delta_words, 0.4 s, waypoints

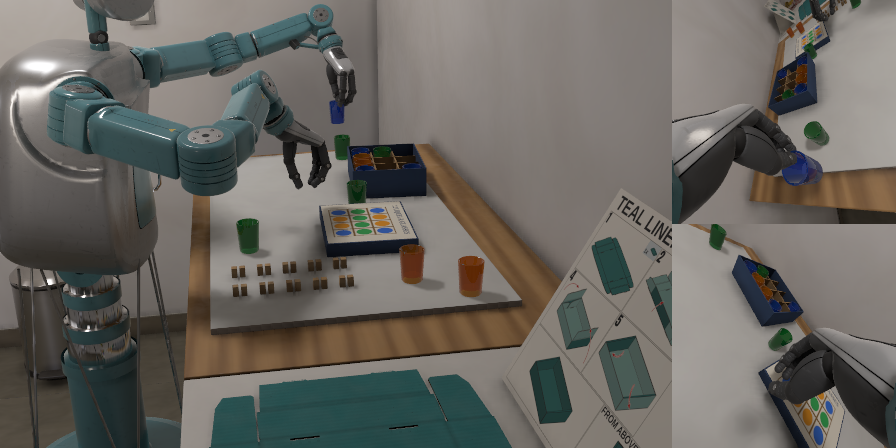R -78 513 1662, 0 100 0, 88 0 48, 14, tips 15 32 124, 21 62 125, 4 61 125. L -3 468 2208, -1 100 0, -58 0 81, 0, tips 16 -40 124, 22 -51 125, 4 -52 125. Base. Camera 613, -1 34 94, 100 3 0

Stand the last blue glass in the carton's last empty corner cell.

R right 0 close 1t499501500i500500500m500499500 L right 0 tipaway 0t502488495i498507497m501503498 B494528382
